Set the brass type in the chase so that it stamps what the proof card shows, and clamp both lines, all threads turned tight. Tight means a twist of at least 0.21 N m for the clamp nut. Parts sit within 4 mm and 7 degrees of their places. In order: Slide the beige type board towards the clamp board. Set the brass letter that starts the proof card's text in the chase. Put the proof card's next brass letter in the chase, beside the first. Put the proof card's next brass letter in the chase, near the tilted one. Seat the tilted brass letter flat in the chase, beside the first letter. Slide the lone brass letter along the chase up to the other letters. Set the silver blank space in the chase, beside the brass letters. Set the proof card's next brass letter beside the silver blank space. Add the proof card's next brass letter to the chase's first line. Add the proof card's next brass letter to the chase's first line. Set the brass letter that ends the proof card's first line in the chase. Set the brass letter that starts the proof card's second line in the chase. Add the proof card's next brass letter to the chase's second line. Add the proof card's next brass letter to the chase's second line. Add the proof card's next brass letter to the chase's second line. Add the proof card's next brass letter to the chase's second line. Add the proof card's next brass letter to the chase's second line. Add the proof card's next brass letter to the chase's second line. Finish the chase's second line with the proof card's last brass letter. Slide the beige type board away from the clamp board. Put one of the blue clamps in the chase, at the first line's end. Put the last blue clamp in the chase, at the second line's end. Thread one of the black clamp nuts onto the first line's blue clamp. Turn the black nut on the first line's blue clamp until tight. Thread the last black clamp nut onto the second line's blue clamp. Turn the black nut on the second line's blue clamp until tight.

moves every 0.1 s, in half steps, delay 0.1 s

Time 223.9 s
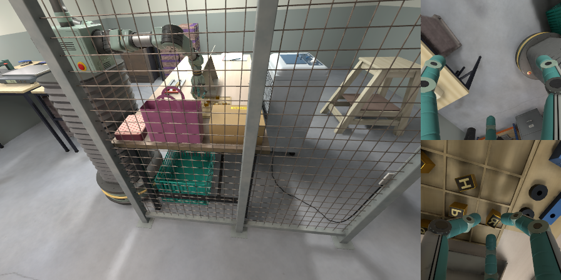C539 R473631535500600500407500536036t500474646i523513647m478513647e453532481 L231576646500600500598500483142t500582647i571459647m429459647e292534618

R499524499
R499512499
hold
hold
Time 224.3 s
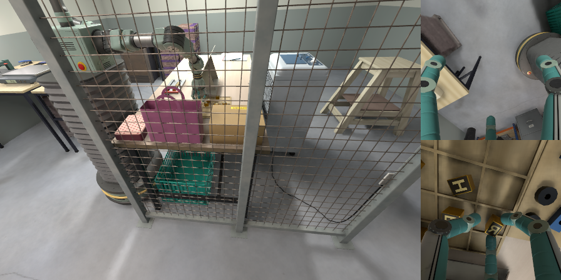C539 R473635535500600500407500536036t500474646i523513647m478513647e454533483 L231576646500600500598500483142t500582647i571459647m429459647e292534618

Rt500504500i496498500m504497500
Rt500512500i489494500m511494500
hold
Rt500499499i498499498m503499498
